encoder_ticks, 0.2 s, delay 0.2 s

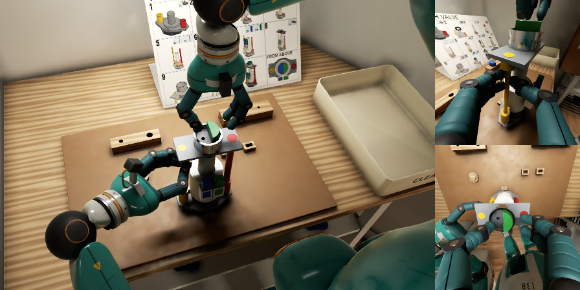R joints 112 58 -85 104 -70 85 5, 431 -121 276, -2 0 -100, -45 -89 1, 40, tips 0 -29 145, 12 28 147, -12 28 147. L joints 35 -3 2 95 -108 86 -150, 457 -64 177, 4 -98 -21, -100 -4 0, 2, tips 0 10 145, 12 -9 147, -12 -10 146. Torso joints 477. Base. Camera 145 207 770, 39 -47 -79, -72 -69 6
3328,2711,1077,3235,1257,3015,2105,40,0,-29,145,12,28,147,-12,28,147,2445,2019,2067,3125,821,3032,339,2,0,10,145,12,-9,147,-12,-10,146,477,0,0,2048

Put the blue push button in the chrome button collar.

3325,2749,1079,3185,1265,3048,2021,40,0,-29,145,12,28,146,-12,29,147,2443,2018,2067,3121,821,3031,336,0,0,-8,136,12,10,137,-12,8,138,478,0,0,2048
